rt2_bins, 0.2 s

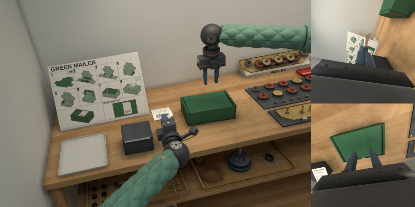R 866 20 168, 0 0 -100, -23 -97 0, 37. L 759 289 133, 98 -22 0, 0 0 -100, 0. Base. Camera -68 590 777, 80 -26 -55, -37 -92 -10

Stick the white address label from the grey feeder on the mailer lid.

0 132 126 125 128 128 128 170 142 95 128 128 128 128 255 128 128 128
